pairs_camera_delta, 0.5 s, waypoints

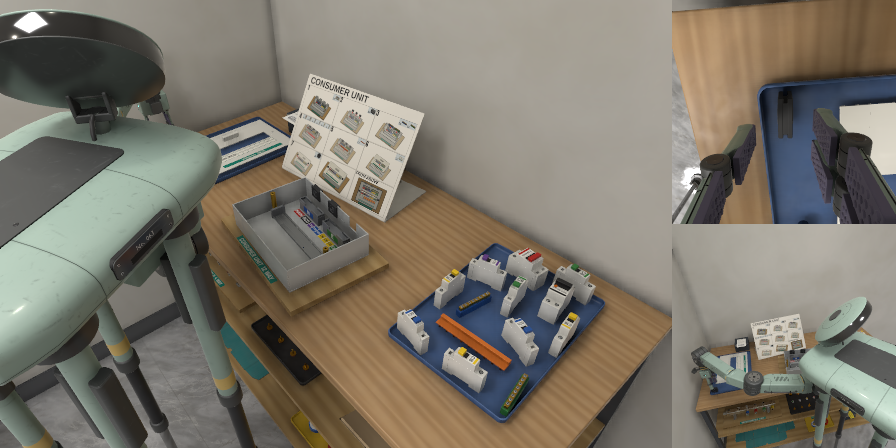R -561 -282 1569, 4 77 63, 82 -39 42, 44. Base. Camera 829, -4 -78 -63

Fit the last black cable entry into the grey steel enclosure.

position x=+4 y=+33 z=+25 rotation rx=-0.1 ry=-0.7 rz=-0.5 grip=-20 | base forward=+0 left=+0 turn_left=+0.0
